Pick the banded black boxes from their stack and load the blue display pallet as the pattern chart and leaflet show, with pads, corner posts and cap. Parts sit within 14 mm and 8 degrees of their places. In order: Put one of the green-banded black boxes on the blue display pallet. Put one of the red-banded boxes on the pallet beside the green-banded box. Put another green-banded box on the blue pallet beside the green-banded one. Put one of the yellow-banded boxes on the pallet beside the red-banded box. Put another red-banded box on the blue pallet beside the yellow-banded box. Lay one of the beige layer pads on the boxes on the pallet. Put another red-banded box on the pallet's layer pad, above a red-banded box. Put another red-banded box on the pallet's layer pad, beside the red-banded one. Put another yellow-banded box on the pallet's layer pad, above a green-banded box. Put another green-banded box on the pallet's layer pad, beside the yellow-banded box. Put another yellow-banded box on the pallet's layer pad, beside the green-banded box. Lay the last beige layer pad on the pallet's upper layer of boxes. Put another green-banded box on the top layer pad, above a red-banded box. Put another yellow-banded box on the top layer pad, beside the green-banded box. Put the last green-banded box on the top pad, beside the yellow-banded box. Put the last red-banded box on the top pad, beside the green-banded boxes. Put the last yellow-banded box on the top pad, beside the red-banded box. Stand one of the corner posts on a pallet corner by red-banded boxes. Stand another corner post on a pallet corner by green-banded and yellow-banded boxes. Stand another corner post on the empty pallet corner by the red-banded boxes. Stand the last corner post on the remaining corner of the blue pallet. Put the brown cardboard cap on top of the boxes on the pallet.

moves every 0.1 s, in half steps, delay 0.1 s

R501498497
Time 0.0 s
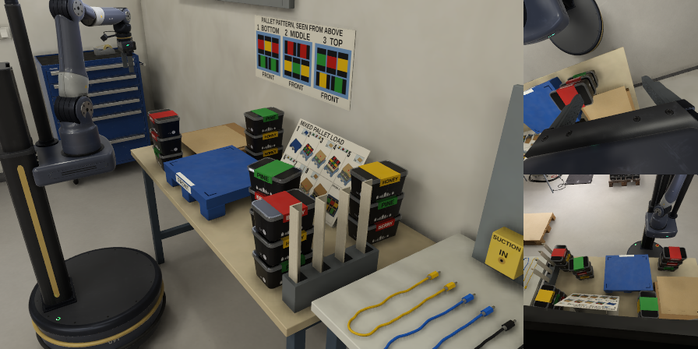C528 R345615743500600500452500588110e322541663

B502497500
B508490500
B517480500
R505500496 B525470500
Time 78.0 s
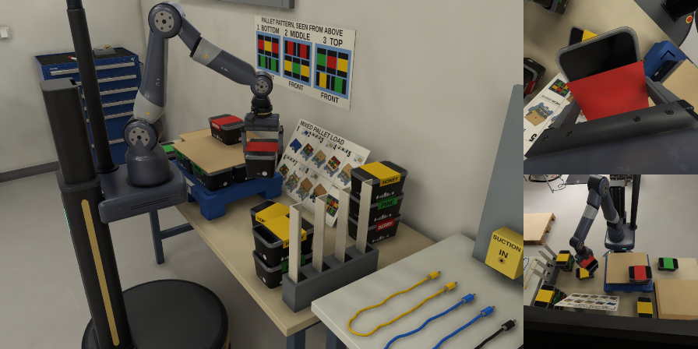C528 R497652583499600500400500507109e429544579

R477492620502456499500
R476494623502456499500
R476494623500458500500
R478494618500460500500
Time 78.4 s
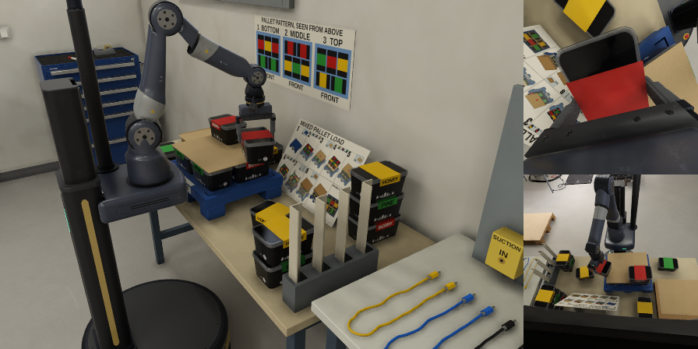C528 R491652610500600499403500474109e426543587

R480494609502462499500
R484494591502468499500
R488494569501476502500
R492494547501484502500
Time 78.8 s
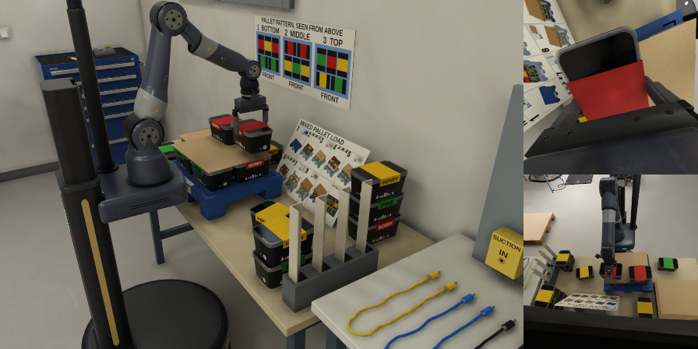C528 R487651630500600500412500452109e427544595

R496494522502492499500
R500494506
hold
R499494498500500500500
hold
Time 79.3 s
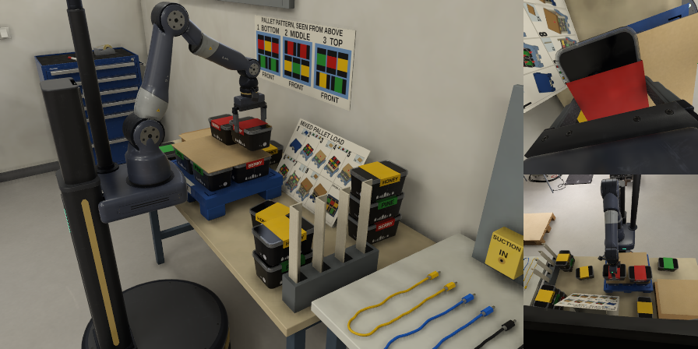C528 R486651636500600500416500445109e428545597

hold
hold
R501496496
hold
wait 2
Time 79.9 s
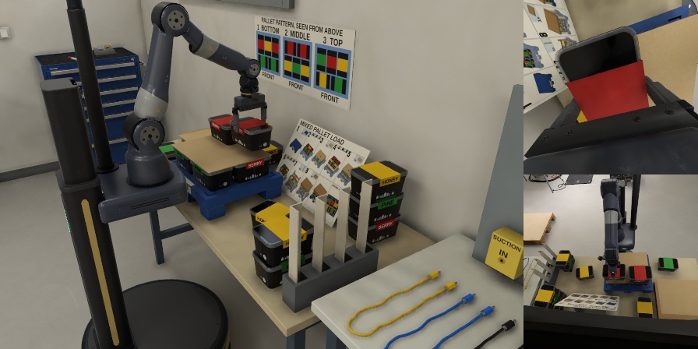C528 R487651636500600500417500445109e428545597

R494508502
R493522504
R492530507
R494528506
R495522504
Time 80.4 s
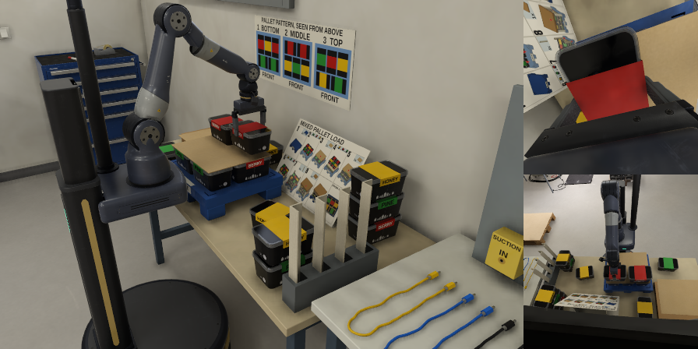C528 R486656637500600500417500445109e430546599

R496514501
R498504501
hold
hold
